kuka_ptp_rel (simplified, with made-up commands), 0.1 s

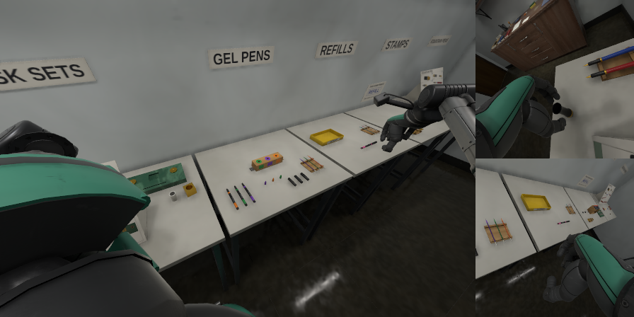R joints 81 -5 -21 26 14 -68 9, 728 -92 267, 0 -1 -100, 100 9 -1, 26, tips 16 19 107, 16 76 108, 6 43 75, -10 40 66, -22 39 60. L joints 76 77 129 84 -104 -29 23, -324 653 75, -1 1 -100, 100 -9 -1, 38, tips 15 -21 124, 24 -73 125, 6 -74 125, -10 -40 66, -21 -39 59. Torso joints 361. Base. Head 35 38. Camera 84 50 581, 63 45 -63, 57 -82 -2

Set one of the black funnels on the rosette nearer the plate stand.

R: PTP_REL {A1 0.39, A2 -0.13, A3 0.03, A4 -0.68, A5 0.04, A6 0.25, A7 -0.08}
R: GRIP(26.8)
L: PTP_REL {A1 1.82, A2 0.72, A3 -0.50, A4 -0.44, A5 -1.87, A6 1.10, A7 1.09}
L: GRIP(37.7)
